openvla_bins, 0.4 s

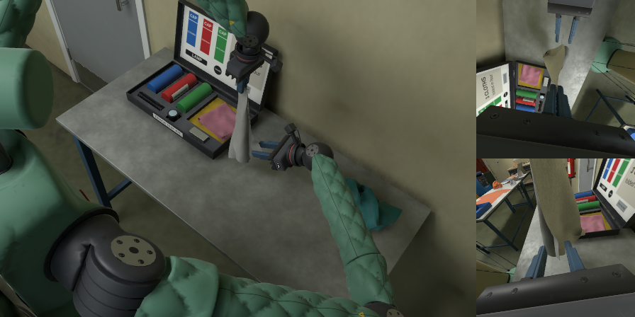R 67 -29 1394, -76 -12 64, 55 -65 52, 35. L 10 -201 1268, -11 55 83, -64 59 -48, 2. Base. Camera 1317, 3 -61 -79

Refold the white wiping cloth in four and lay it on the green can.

125 127 130 128 128 128 82 128 128 128 128 128 128 9 128 128 128
